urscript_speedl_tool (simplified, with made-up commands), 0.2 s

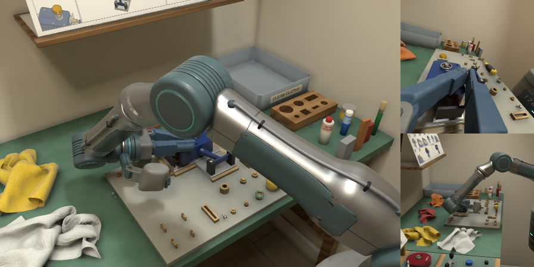R -26 599 743, 92 19 33, 34 0 -94, 2. Base. Camera 695, 0 60 80, 100 0 0

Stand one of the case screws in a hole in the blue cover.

speedl(in_tool([-0.001, -0.003, 0.000, 0.00, 0.00, 0.00]), a=5)
rq_move(255)
set_base([0.000, 0.000, 0.00])
